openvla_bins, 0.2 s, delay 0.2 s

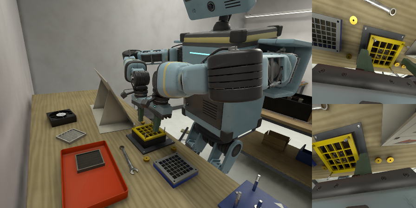R -78 77 807, -3 95 30, -58 -26 77, 0. L 0 104 668, -13 92 37, -56 -38 74, 0. Base. Camera 432, 8 -94 -34

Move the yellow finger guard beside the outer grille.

128 128 128 128 128 128 1 129 134 131 128 128 128 0 128 128 128
